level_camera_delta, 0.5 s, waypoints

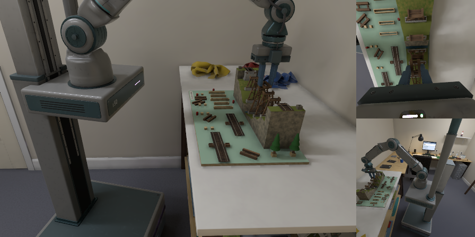R 293 285 794, -1 100 1, 100 1 7, 25. Base. Camera 440, 0 47 88, 100 0 0

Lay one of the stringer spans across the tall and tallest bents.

R505503497500504499494 B500500500
